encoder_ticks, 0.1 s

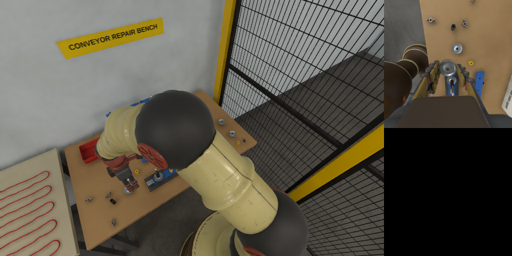R joints -41 10 32 99 1 39 -65, 418 341 167, -1 1 -100, 96 27 -1, 47. Torso joints 272. Base. Camera 48 173 937, 59 -19 -78, -30 -95 0
1582,2160,2414,3175,2062,2488,1304,47,272,0,0,2048

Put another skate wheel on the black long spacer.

1643,2134,2414,3198,2052,2495,1251,37,272,0,0,2048
